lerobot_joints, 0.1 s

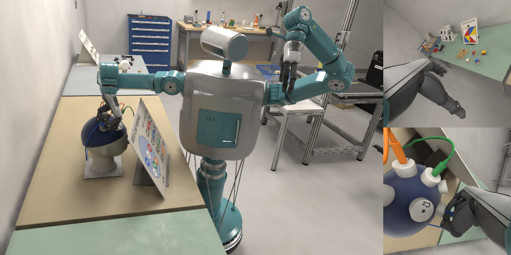R joints 6 83 32 120 92 -94 -64, 415 -456 243, 31 -52 -80, 18 86 -49, 0, tips 16 37 105, 18 58 108, 7 44 63. L joints 141 40 -65 99 96 -115 61, 430 195 512, 0 0 -100, -100 0 0, 96, tips 15 12 123, 21 -106 124, 4 -106 125. Torso joints 219. Base. Camera 1408 1 793, -89 -9 -45, -14 99 8
{"right_j1.pos": 5.5, "right_j2.pos": 83.1, "right_j3.pos": 31.6, "right_j4.pos": 119.7, "right_j5.pos": 92.0, "right_j6.pos": -94.0, "right_j7.pos": -63.9, "right_grip.pos": 0, "right_thumb_x.pos": 16.1, "right_thumb_y.pos": 37.0, "right_thumb_z.pos": 104.9, "right_index_x.pos": 18.2, "right_index_y.pos": 58.2, "right_index_z.pos": 108.5, "right_middle_x.pos": 6.5, "right_middle_y.pos": 44.0, "right_middle_z.pos": 63.2, "left_j1.pos": 140.8, "left_j2.pos": 39.9, "left_j3.pos": -65.4, "left_j4.pos": 98.8, "left_j5.pos": 96.1, "left_j6.pos": -115.2, "left_j7.pos": 60.7, "left_grip.pos": 100, "left_thumb_x.pos": 15.2, "left_thumb_y.pos": 12.0, "left_thumb_z.pos": 123.1, "left_index_x.pos": 21.2, "left_index_y.pos": -105.7, "left_index_z.pos": 124.2, "left_middle_x.pos": 4.1, "left_middle_y.pos": -106.2, "left_middle_z.pos": 125.3, "t1.pos": 219.4, "forward.pos": 0.0, "left.pos": 0.0, "turn_left.pos": 0.0}

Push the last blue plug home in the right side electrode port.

{"right_j1.pos": 5.5, "right_j2.pos": 82.8, "right_j3.pos": 31.4, "right_j4.pos": 119.5, "right_j5.pos": 92.0, "right_j6.pos": -94.4, "right_j7.pos": -64.3, "right_grip.pos": 0, "right_thumb_x.pos": 19.8, "right_thumb_y.pos": 49.9, "right_thumb_z.pos": 97.2, "right_index_x.pos": 21.7, "right_index_y.pos": 42.3, "right_index_z.pos": 98.7, "right_middle_x.pos": 6.5, "right_middle_y.pos": 44.0, "right_middle_z.pos": 63.1, "left_j1.pos": 140.9, "left_j2.pos": 39.7, "left_j3.pos": -65.4, "left_j4.pos": 98.8, "left_j5.pos": 96.2, "left_j6.pos": -115.3, "left_j7.pos": 60.9, "left_grip.pos": 100, "left_thumb_x.pos": 15.2, "left_thumb_y.pos": 12.0, "left_thumb_z.pos": 123.1, "left_index_x.pos": 21.2, "left_index_y.pos": -105.7, "left_index_z.pos": 124.2, "left_middle_x.pos": 4.1, "left_middle_y.pos": -106.2, "left_middle_z.pos": 125.3, "t1.pos": 219.2, "forward.pos": -0.1, "left.pos": 0.0, "turn_left.pos": 0.0}
